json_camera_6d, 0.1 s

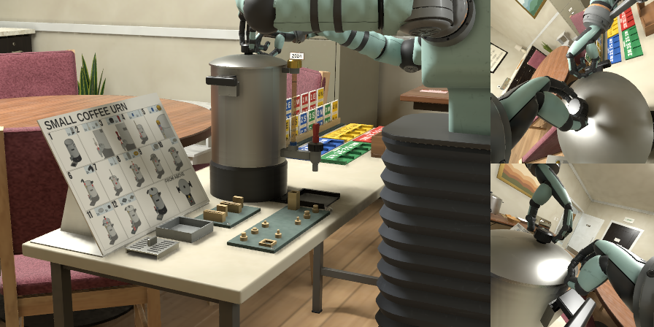R 37 -275 1987, -45 87 -21, -87 -48 -9, 0, tips 14 34 89, 16 42 91, 5 38 53. L 9 -291 1899, 0 97 23, 24 22 -95, 40, tips 13 -13 104, 20 -66 105, 5 -66 105. Base. Camera 548, 0 -97 -24
{"right": {"position": [0.037, -0.275, 1.987], "rotation": [0.182, -0.144, -0.973, -0.872, -0.480, -0.092], "gripper": 0.000, "thumb": [0.014, 0.034, 0.089], "index": [0.016, 0.042, 0.091], "middle": [0.005, 0.038, 0.053]}, "left": {"position": [0.009, -0.291, 1.899], "rotation": [0.972, -0.052, 0.230, 0.236, 0.223, -0.946], "gripper": 0.040, "thumb": [0.013, -0.013, 0.104], "index": [0.020, -0.066, 0.105], "middle": [0.005, -0.066, 0.105]}, "base": [0.000, 0.000, 0.000]}

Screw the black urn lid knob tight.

{"right": {"position": [0.037, -0.271, 1.986], "rotation": [0.181, -0.143, -0.973, -0.873, -0.479, -0.092], "gripper": 0.000, "thumb": [0.017, 0.045, 0.084], "index": [0.019, 0.032, 0.084], "middle": [0.005, 0.038, 0.053]}, "left": {"position": [0.009, -0.292, 1.900], "rotation": [0.765, -0.154, 0.625, 0.644, 0.180, -0.743], "gripper": 0.040, "thumb": [0.013, -0.013, 0.104], "index": [0.020, -0.065, 0.105], "middle": [0.005, -0.066, 0.105]}, "base": [0.000, 0.000, 0.000]}
